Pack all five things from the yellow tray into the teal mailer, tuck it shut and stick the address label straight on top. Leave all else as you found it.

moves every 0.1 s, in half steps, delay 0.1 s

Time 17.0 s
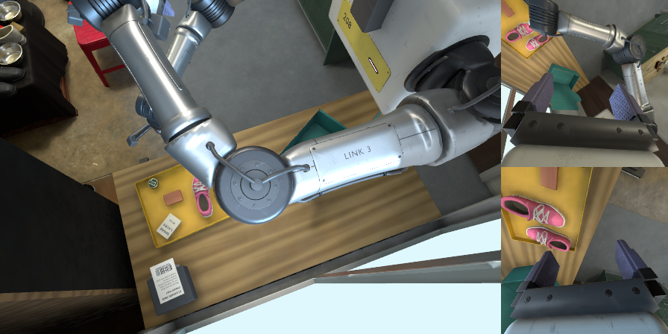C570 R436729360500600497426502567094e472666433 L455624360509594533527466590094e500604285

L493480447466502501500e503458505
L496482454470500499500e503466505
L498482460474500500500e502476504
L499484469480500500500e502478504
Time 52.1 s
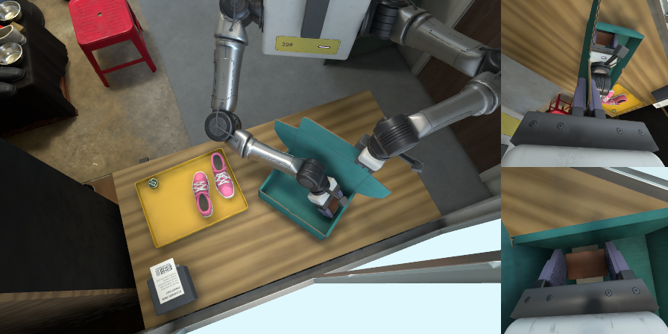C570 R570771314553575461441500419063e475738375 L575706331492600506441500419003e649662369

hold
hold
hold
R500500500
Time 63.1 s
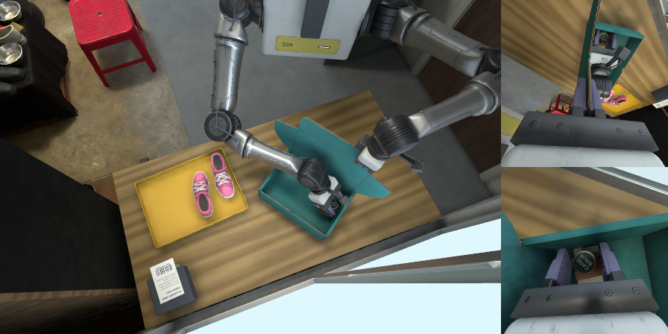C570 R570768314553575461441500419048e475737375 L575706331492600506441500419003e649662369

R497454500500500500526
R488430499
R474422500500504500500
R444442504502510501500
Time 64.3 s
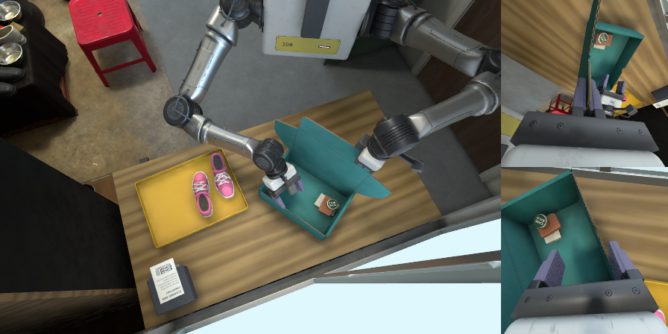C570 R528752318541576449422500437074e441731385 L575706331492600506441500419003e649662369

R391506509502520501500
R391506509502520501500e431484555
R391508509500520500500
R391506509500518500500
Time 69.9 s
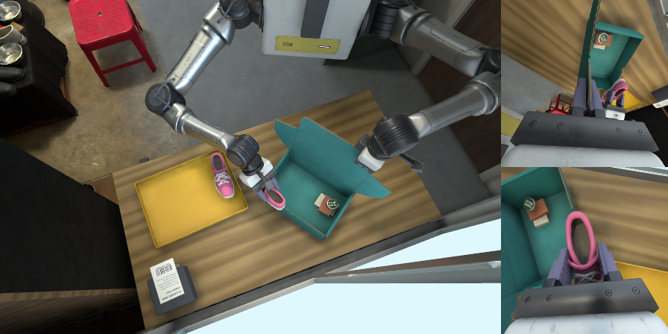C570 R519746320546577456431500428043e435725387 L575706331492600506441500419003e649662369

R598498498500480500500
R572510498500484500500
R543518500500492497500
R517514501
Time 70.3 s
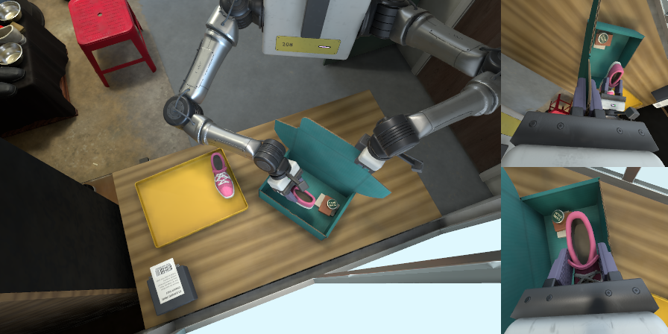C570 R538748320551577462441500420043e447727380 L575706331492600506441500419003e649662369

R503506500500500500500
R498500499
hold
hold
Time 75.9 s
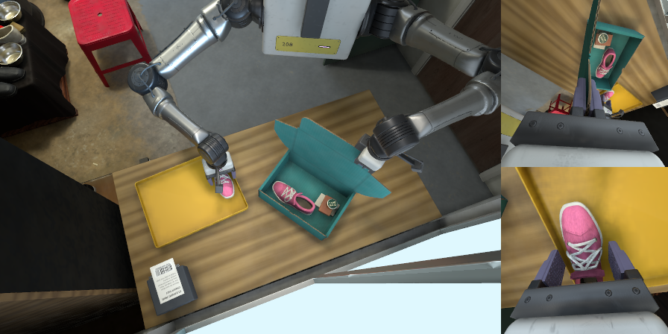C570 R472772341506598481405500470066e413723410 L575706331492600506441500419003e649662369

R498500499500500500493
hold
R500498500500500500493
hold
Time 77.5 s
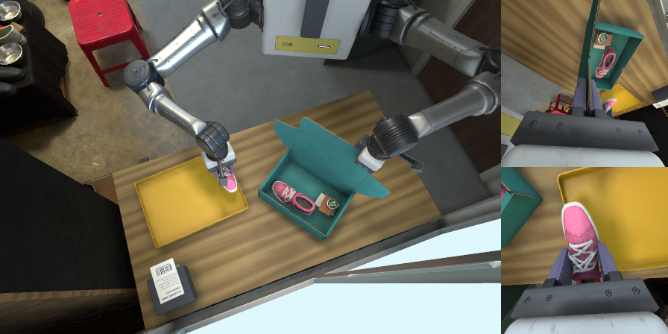C570 R477751341509598481409500458043e413716406 L575706331492600506441500419003e649662369

R606486494498476499500e559510434
R610496492498478499500e563512435
R610498492498478499500e568506436
R610496492498476499500e572508440
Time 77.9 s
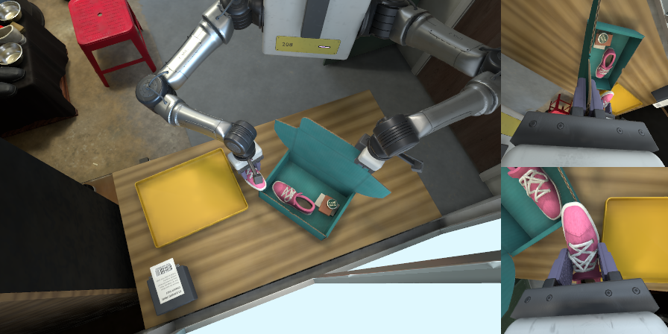C570 R500747339513597482419500442042e424716392 L575706331492600506441500419003e649662369

R610496492498476499500e577508444
R609498494498478499500
R609498494498478499500
R607496493498478499500
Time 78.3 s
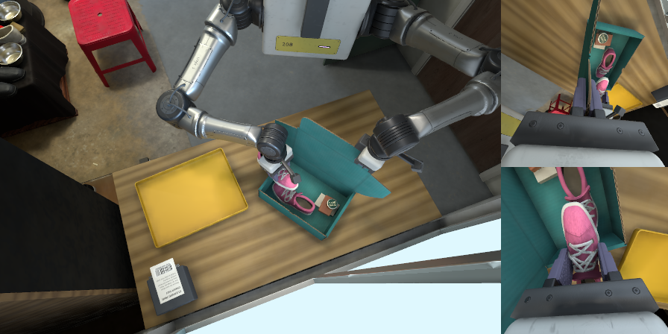C570 R524747338517597484430500428042e441718379 L575706331492600506441500419003e649662369

R600498492498480499500
R573510494498486499500
R544518499498490499500
R517514501
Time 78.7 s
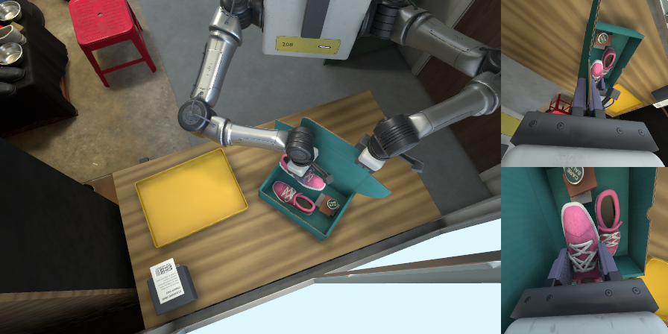C570 R543748336519597485440499420042e458718372 L575706331492600506441500419003e649662369

hold
R498500499
hold
R500502500
R500520500
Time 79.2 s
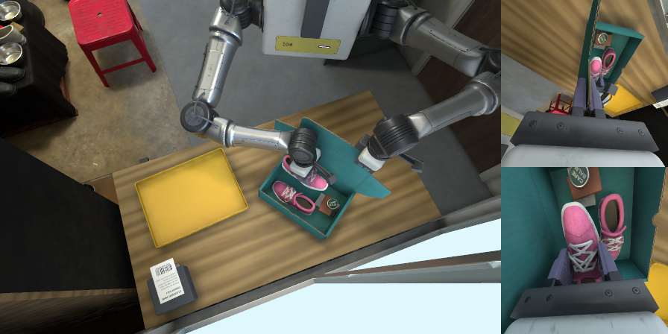C570 R545750336520597485441499419042e460719371 L575706331492600506441500419003e649662369

R498540499
R498560499
R500570500501502498500
R500566500
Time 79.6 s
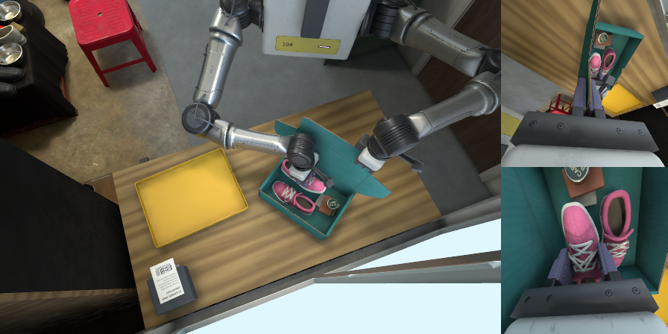C570 R545762336520597485441500419042e460725373 L575706331492600506441500419003e649662369

R500550500
R498534499
R498526499499500502524
R500514500
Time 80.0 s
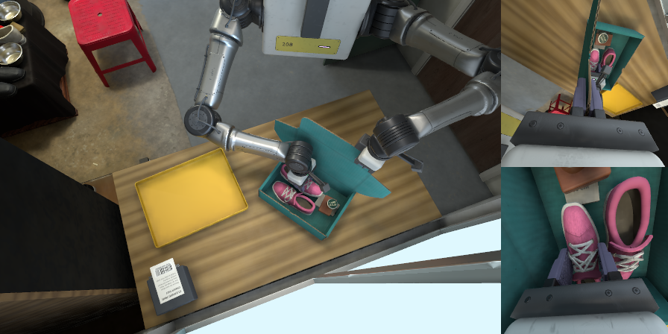C570 R544771336520597485440500420042e460730375 L575706331492600506441500419003e649662369

hold
hold
hold
hold
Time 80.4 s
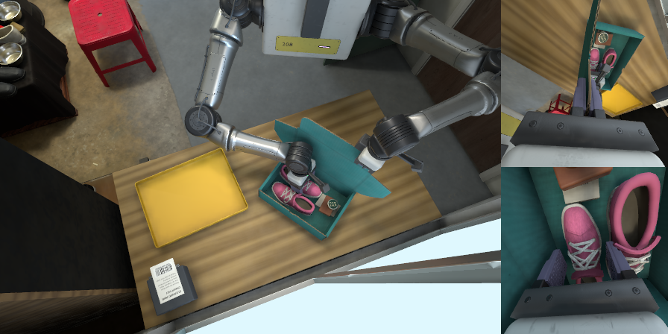C570 R545771336520597485441500420066e460730375 L575706331492600506441500419003e649662369

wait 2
R498500499500500500493
R498502499
hold
R500504500
R501504498500500500493
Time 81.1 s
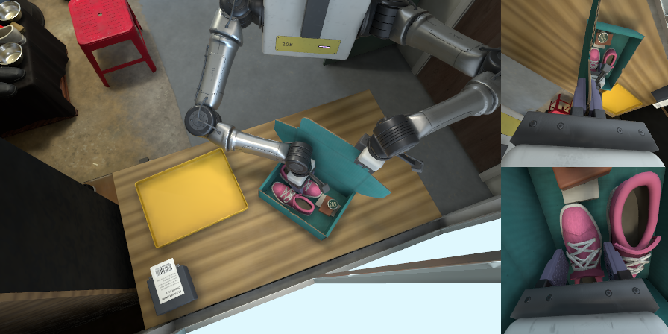C570 R544771336520597485441500420059e460730375 L575706331492600506441500419003e649662369

hold
R500500500500500500493
R500498500
R500492500498500496500
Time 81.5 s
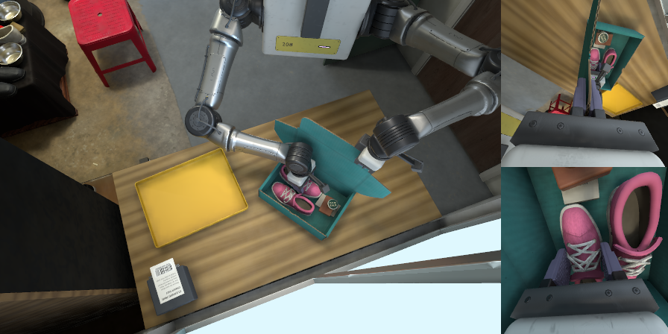C570 R545772336520597485441500420050e460730375 L575706331492600506441500419003e649662369

R501486498495500491493
R501484498493500492500
R501486498495500493500
R505494497497500495493
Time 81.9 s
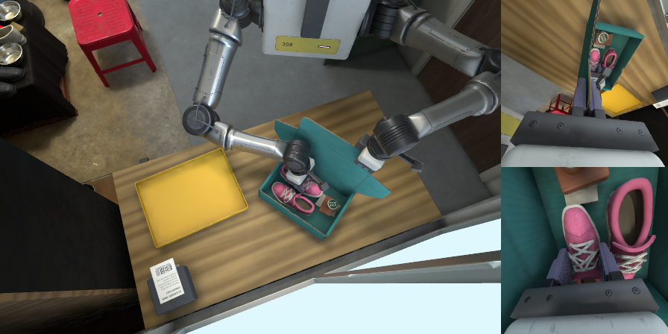C570 R545769336525595481441500420045e458730376 L575706331492600506441500419003e649662369

R507504495498500499519
R505506497500500500500
hold
hold
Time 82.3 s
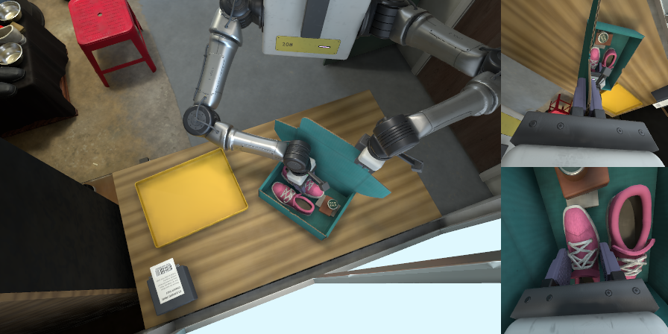C570 R546770335526595481440500420057e459731376 L575706331492600506441500419003e649662369

hold
hold
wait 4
R501496498
R501478498
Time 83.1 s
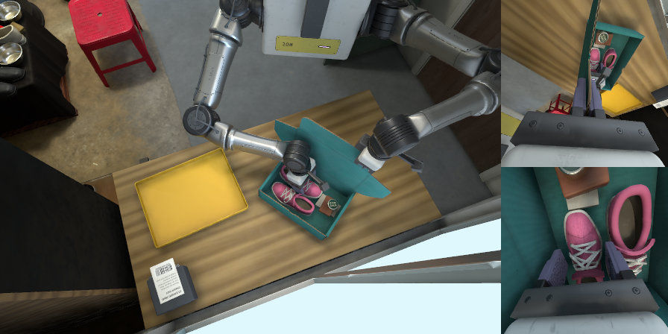C570 R546770335526595481440500420064e459731376 L575706331492600506441500419003e649662369

R499456494500500500493
R495448474503500502500
R492454445503500505500
R502474420507500511500
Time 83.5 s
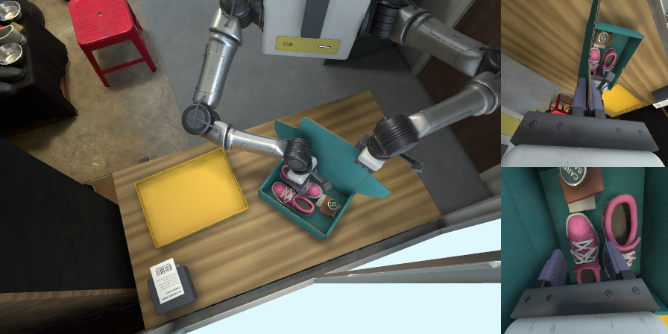C570 R545762333525595481440500420064e459727374 L575706331492600506441500419003e649662369

R514494404510500513500
R539506408510500513493
R557510420507500513500
R557510443506500512493
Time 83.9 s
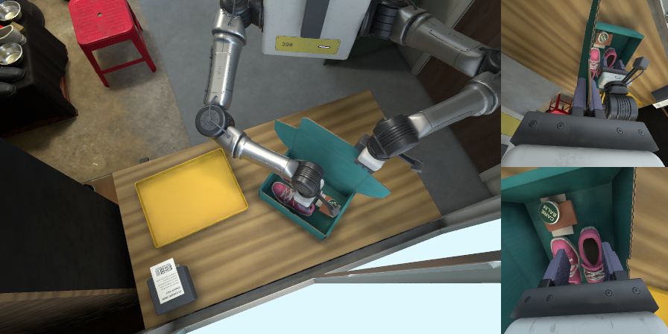C570 R550760312516598489441501420050e482717366 L575706331492600506441500419003e649662369

R543508465504500508500
R521506483502500504493
hold
R498502499499500502493
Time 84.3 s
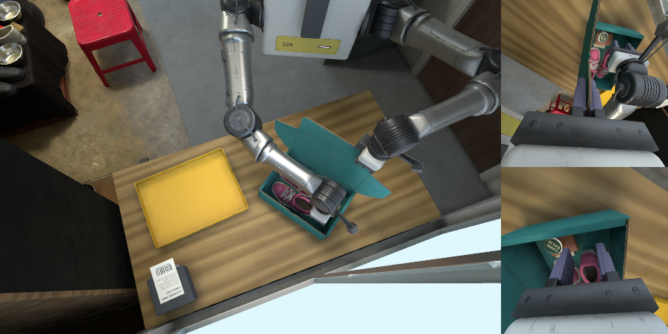C570 R558761305511599492441501420036e494715366 L575706331492600506441500419003e649662369

hold
R501500498500500500493
hold
R500500500498500499493
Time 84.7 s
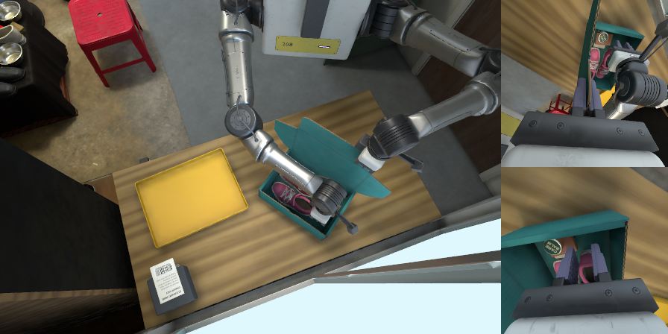C570 R558761305511599492441500419021e494715366 L575706331492600506441500419003e649662369

hold
R500500500500500500495
hold
R500500500500500500497
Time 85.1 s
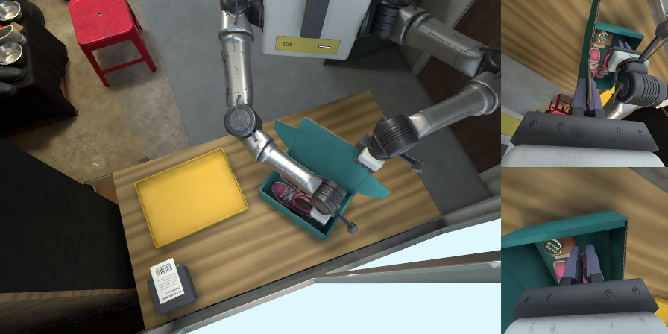C570 R558761305511599492441500419008e494715366 L575706331492600506441500419003e649662369

hold
hold
hold
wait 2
R500504500
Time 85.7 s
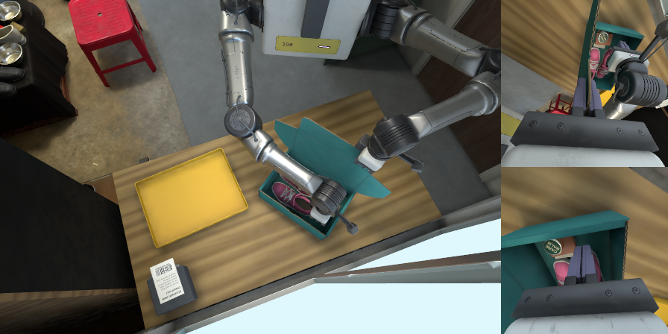C570 R558761305511599492441500419001e494715366 L575706331492600506441500419003e649662369

R501520498
R501536498
R501544498
R500544500
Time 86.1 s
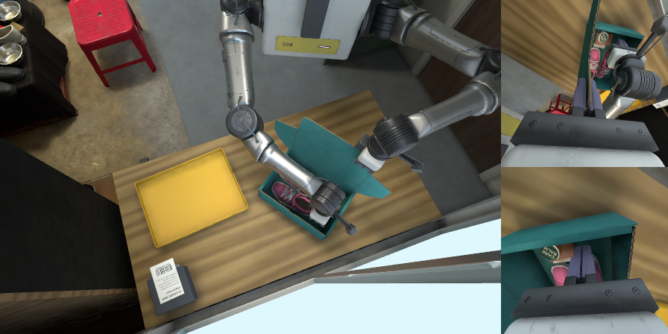C570 R558768305511599492441500419001e495718367 L575706331492600506441500419003e649662369

R500544500
R500540500
R503532505
R507522511
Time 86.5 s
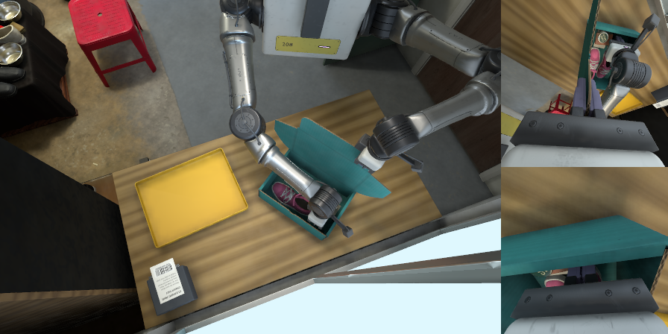C570 R558776306511599492441500419001e497722368 L575706331492600506441500419003e649662369

R512512514
R514504518
R515500520
R514500518
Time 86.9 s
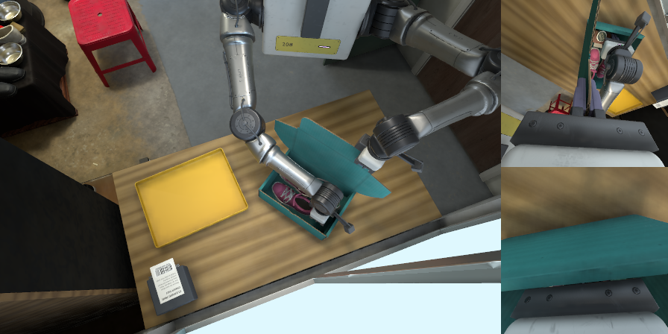C570 R561778309511599492441500419001e496723368 L575706331492600506441500419003e649662369

R515500520
R515500520
R514500518
R510500516
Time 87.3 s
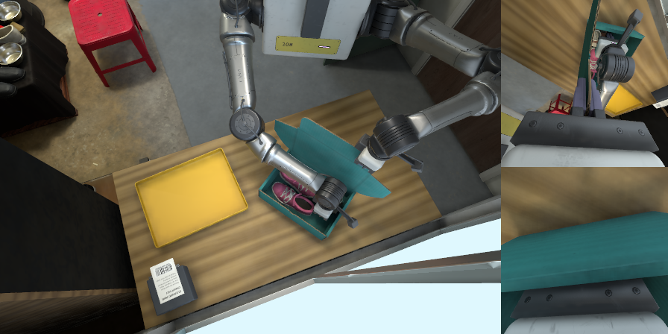C570 R564778313511599492441500420001e496724369 L575706331492600506441500419003e649662369

R505500509
hold
hold
R492480491
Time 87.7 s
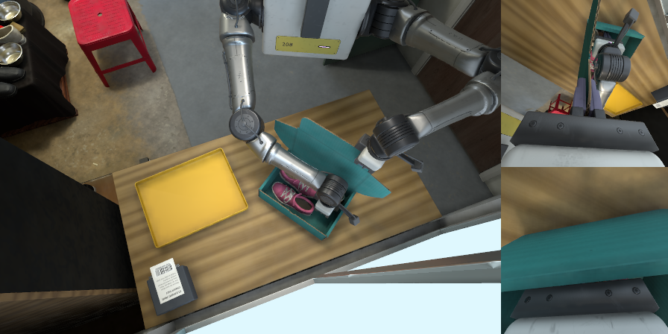C570 R565778315511599492441500419001e496725369 L575706331492600506441500419003e649662369

R484458482500500500540
R483430479500500500540
R483412486500500500540
R469410507498498496540
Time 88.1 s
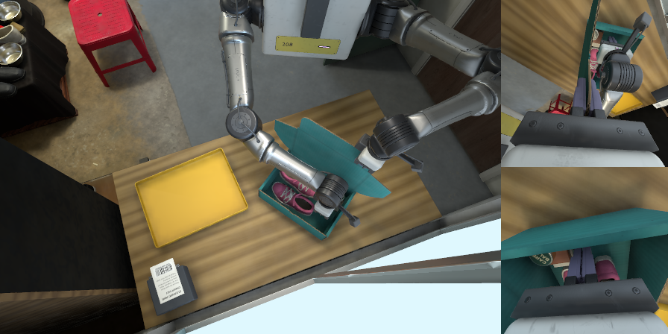C570 R562767312511599492441500419001e494720367 L575706331492600506441500419003e649662369

R452426529496494492540
R435446551494492488540e390506508
R428462563494490485540
R424470568494490485540
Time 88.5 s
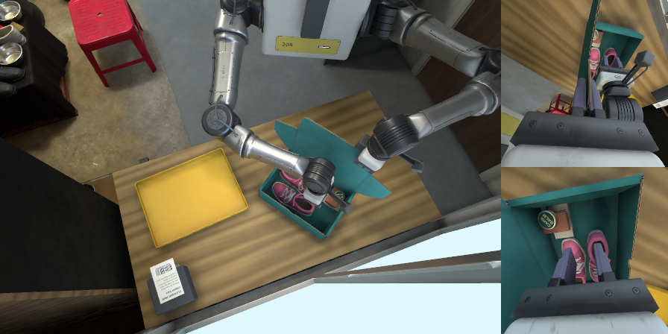C570 R549751321520597488445501416041e470717368 L575706331492600506441500419003e649662369

R424468568493488487500
R424470568494488485500
R424470568494490485500
R424468568494490485500
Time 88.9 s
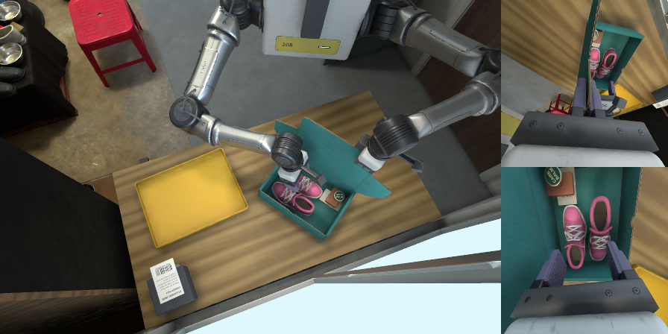C570 R533744335531594484452501412072e446718377 L575706331492600506441500419003e649662369

R426468569494488485500
R424468568494488485500
R424468568494490485500
R429468571494490485500
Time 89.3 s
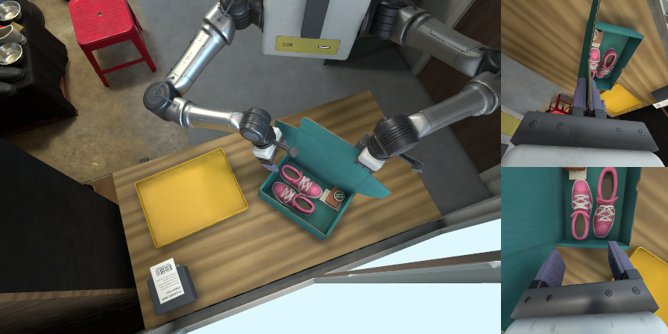C570 R516736350542589482459500409072e425718392 L575706331492600506441500419003e649662369

R441468576493490487500
R475472584496492489500
R514478582498494493500
R545486533
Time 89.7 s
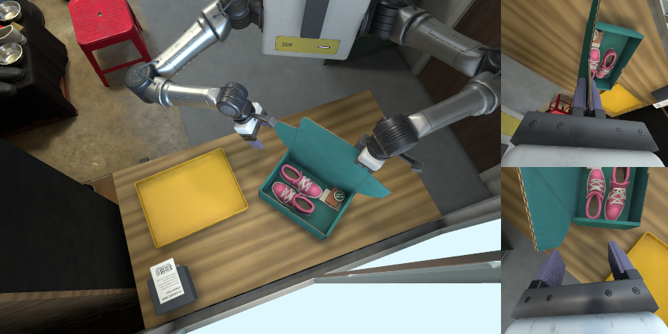C570 R509731365550585481464500407072e415716403 L575706331492600506441500419003e649662369

R553492475
R524498440
R490500429
R489500423
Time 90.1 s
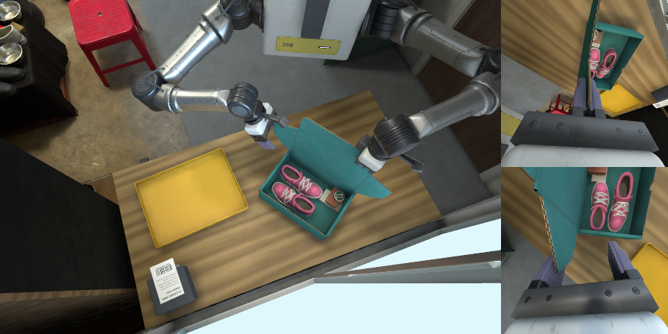C570 R516729358550584481465500406072e421717396 L575706331492600506442500419003e649662369

R512500423
R543500429
R565500446e560494446
R574500474
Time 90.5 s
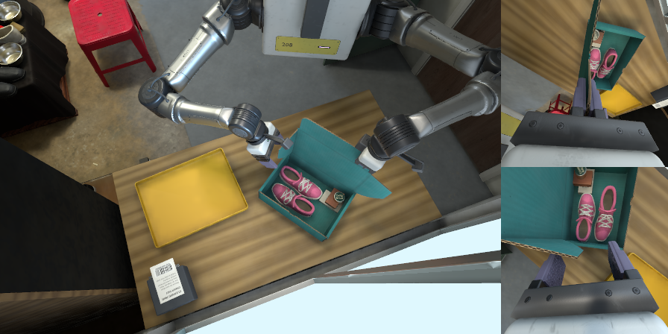C570 R522729343550584482466500406072e430717387 L575706331492600506441500419003e649662369

R571500494
R561502507
R550502511
R531500509
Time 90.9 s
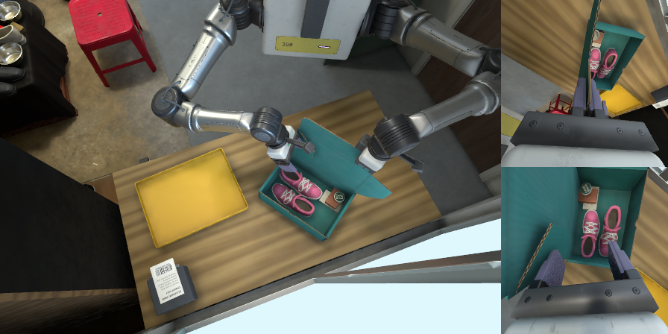C570 R535729343550584481466500406071e440717380 L575706331493600506441501419003e649662369

R513500505
hold
R499500502
R481496495
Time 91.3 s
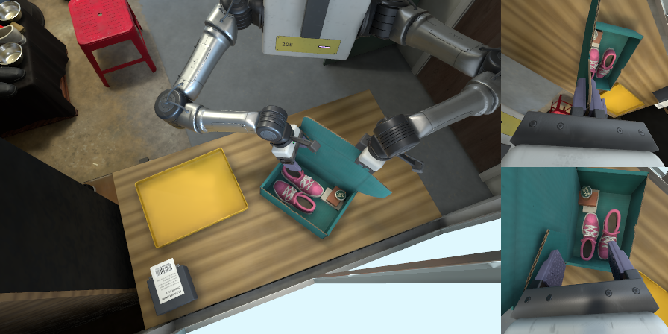C570 R536729344550584481466499406072e441717380 L575706331493600506440501420003e649662369

R460490489 L497500500499498502540
R436474491 L498500499497498500540
R429458500 L498498499497498500540
R449440523500504497500 L500498497500498500540
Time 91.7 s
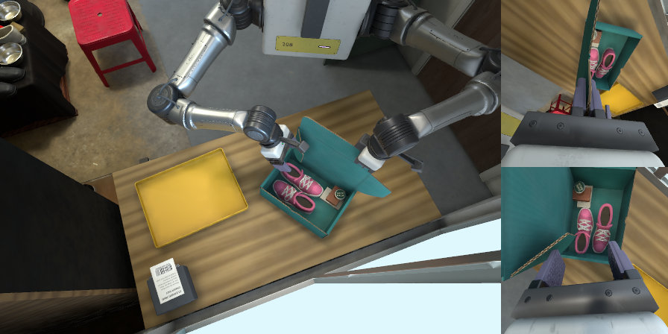C570 R526725342550584481465499406072e435715383 L575706331492600506441500420003e649662369

R479430547498510496500 L501500498500500500540
R503426561497514495500 L500502500500500500540
R517428566498514493460 L503500500500500500540
R525428563498514493460 L517492488498500499540
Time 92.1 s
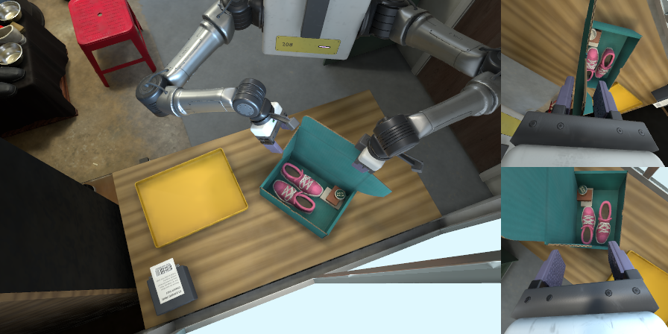C570 R523708355552582474457499410072e428706386 L575706331492600506441500419044e649662369

R535430553498516493460 L535484474499500502540
R559448516498516493500 L553480465498502509540
R578468478498516493500 L561480464494504518532
R587484457497514495462 L551484474490506525500
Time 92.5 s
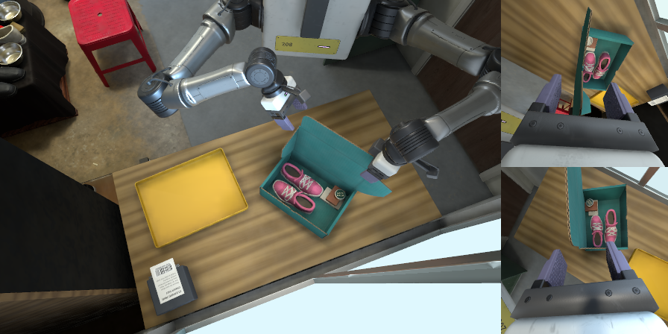C570 R532697360552579467447500415062e434699381 L583702325488599505440496420075e653663371

R581494452497512495500 L537492486491508531500
R569504455 L525498494491508534500
R558512459 L521498496491506531500
R548512464 L518498496492506524500
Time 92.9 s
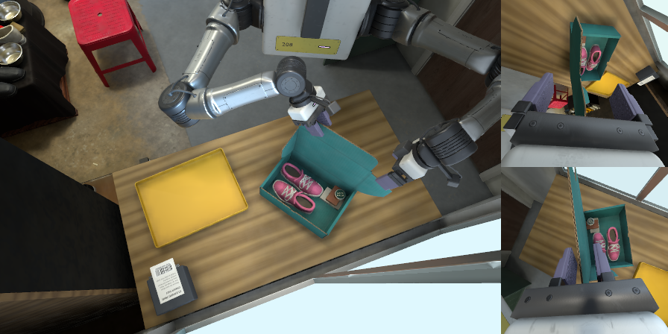C570 R549696350552577463442500419028e450697371 L591701322465594499439477424094e665670377

R535510471 L512498497494504518500
R518506484 L506500499497502510500
hold
hold
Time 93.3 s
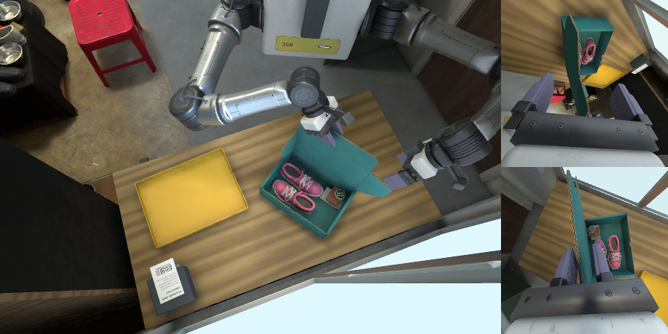C570 R555698345552577463442500419028e457698368 L594700322455589496440467427094e670674381

R499500502500502500472
hold
hold
hold
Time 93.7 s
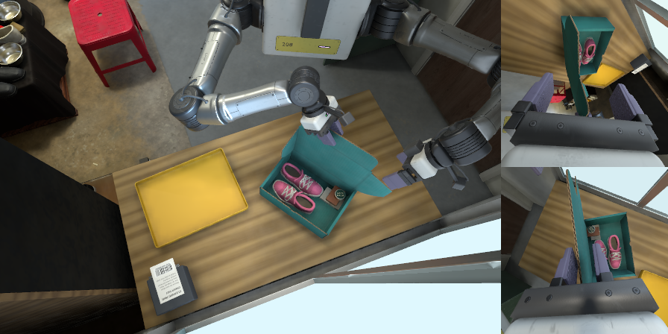C570 R555698345552577462441500419026e458698368 L593700322455589497440467427094e670674381

hold
hold
hold
hold
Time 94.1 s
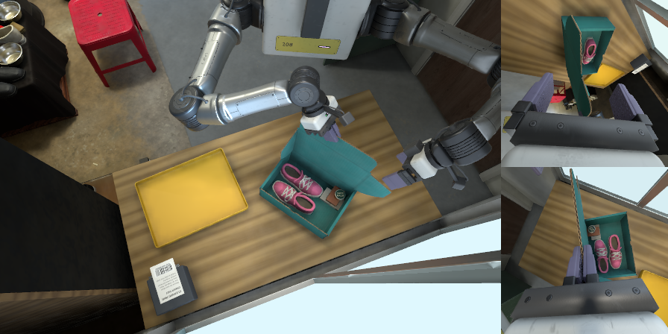C570 R555698345552577462441500419003e458698368 L593700322455589497440467427094e670674381

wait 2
R498500496507500495500 L513506515498500503500
R497502495513500490500 L528514532497502508500e539514538
R495504493521500483500 L546522551493502512500e559524564
R495506491526500480500 L555530563490502515500
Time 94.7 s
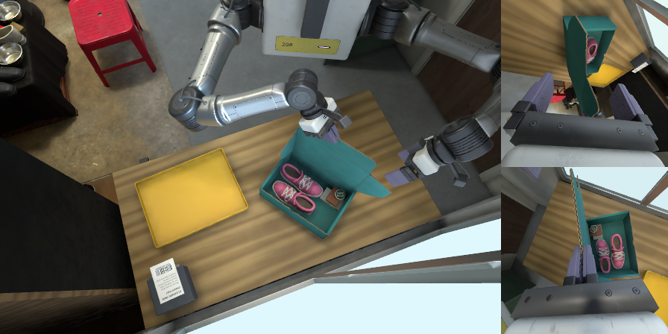C570 R555698344556577468441508419002e456701369 L597702326452587495441463428094e678677389

R493508489530500478500 L555544563491502518500
R495510491531500476500 L544560554490502520500
R495512491531500476500 L526580535488502519500
R496514492531500476500 L509592515488502519500
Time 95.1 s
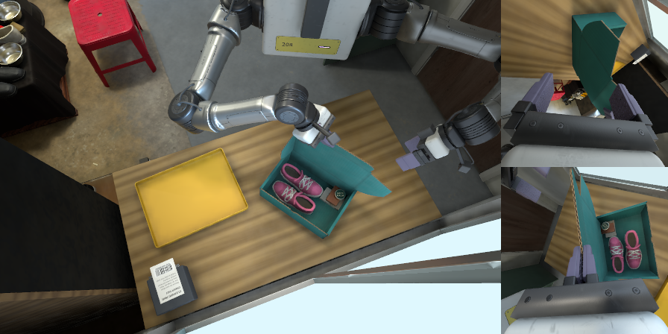C570 R553699342568572484445535424002e454708371 L608713339440579489446450432094e690687406

R496516492533500475500 L500596503491502518500
R495516493531502476500 L497590500492502517500
R497518495530502475500 L497572500493502512500
R497520495530502475500 L499550502494500508500
